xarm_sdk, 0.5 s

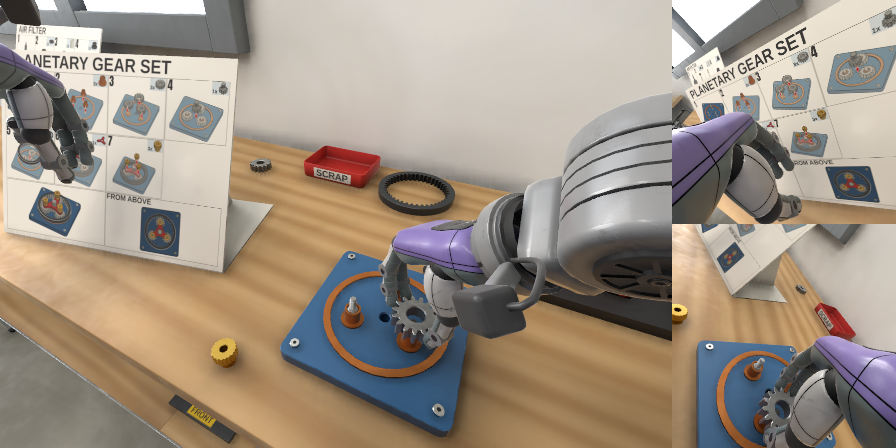R 422 53 67, -1 1 -100, 65 76 0, 41, tips 14 17 124, 24 74 125, 6 73 125, -10 43 56. L 370 474 173, -1 0 -100, -71 -71 0, 28, tips 15 -25 125, 24 -68 126, 6 -68 125, -10 -40 66. Base. Head 26 36. Camera 203 38 333, 72 35 -59, 44 -90 0
right.set_servo_cartesian([421.8, 53.4, 67.0, 179.8, -0.7, 139.2])
right.set_gripper_position(366)
right.move_thumb(14.4, 17.4, 124.4)
right.move_index(24.1, 74.2, 125.4)
right.move_middle(5.8, 73.4, 125.1)
right.move_ring(-9.9, 43.1, 55.9)
left.set_servo_cartesian([370.1, 473.9, 172.9, 179.9, 0.4, -45.0])
left.set_gripper_position(245)
left.move_thumb(14.8, -25.4, 124.6)
left.move_index(24.1, -68.1, 125.6)
left.move_middle(6.5, -67.9, 125.5)
left.move_ring(-9.9, -40.1, 65.9)
base.move(0.0, 0.0, 0.0)
head.move(25.9, 36.5)

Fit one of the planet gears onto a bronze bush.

right.set_servo_cartesian([422.2, 54.2, 46.1, 180.0, -1.0, 139.5])
right.set_gripper_position(235)
right.move_thumb(15.2, 28.7, 123.0)
right.move_index(23.5, 68.1, 124.5)
right.move_middle(5.7, 68.2, 123.6)
right.move_ring(-9.9, 42.7, 55.9)
left.set_servo_cartesian([370.0, 473.9, 172.9, 179.9, 0.4, -45.0])
left.set_gripper_position(244)
left.move_thumb(14.9, -24.6, 124.6)
left.move_index(24.0, -67.7, 125.6)
left.move_middle(6.5, -67.1, 125.5)
left.move_ring(-9.9, -40.2, 65.8)
base.move(-0.2, 0.2, 0.0)
